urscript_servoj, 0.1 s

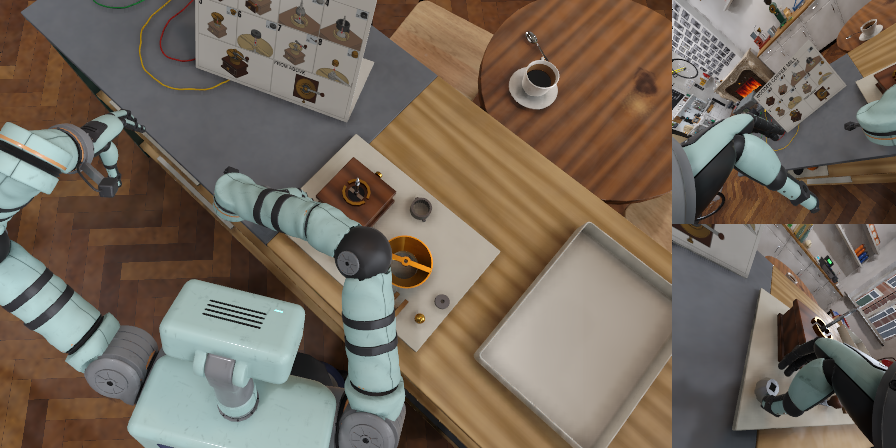R joints 146 22 -108 86 -110 115 -77, 518 25 49, 0 0 -100, 50 -87 0, 40, tips 13 13 104, 17 66 105, 3 65 105. L joints 153 83 -69 95 160 -143 105, 445 248 371, 0 0 -100, -100 0 0, 81, tips 13 10 103, 18 -89 104, 3 -90 105. Torso joints 105. Base. Camera 184 -149 1073, 30 6 -95, 22 -98 0
servoj([2.5443, 0.3783, -1.8823, 1.4960, -1.9222, 2.0077, -1.3397]) # right
rq_move(128) # right
set_thumb([0.013, 0.013, 0.104]) # right
set_index([0.017, 0.066, 0.105]) # right
set_middle([0.003, 0.065, 0.105]) # right
servoj([2.6645, 1.4415, -1.2029, 1.6547, 2.7909, -2.4998, 1.8361]) # left
rq_move(0) # left
set_thumb([0.013, 0.010, 0.103]) # left
set_index([0.018, -0.089, 0.104]) # left
set_middle([0.003, -0.090, 0.105]) # left
set_torso([0.105])
set_base([0.000, 0.000, 0.0000])

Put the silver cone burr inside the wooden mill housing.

servoj([2.5335, 0.3744, -1.8832, 1.4984, -1.9263, 2.0004, -1.3273]) # right
rq_move(127) # right
set_thumb([0.013, 0.012, 0.104]) # right
